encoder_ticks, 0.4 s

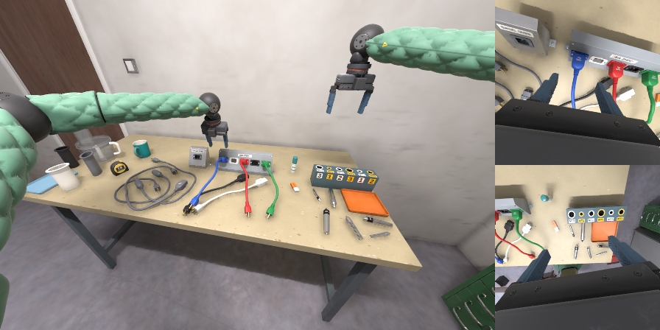R joints 123 52 -107 92 -70 98 -141, 800 -364 372, 0 0 -100, 0 -100 0, 110. L joints 106 38 -104 94 -87 75 -134, 888 153 181, 23 -4 -97, -17 -99 0, 70. Torso joints 563. Camera 153 0 542, 84 1 -55, 1 -100 0
3444,2635,834,3094,1250,3168,443,110,3253,2476,863,3112,1053,2902,520,70,563

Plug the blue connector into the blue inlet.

3444,2634,834,3093,1250,3168,442,110,3286,2488,883,3129,1079,2943,522,70,563
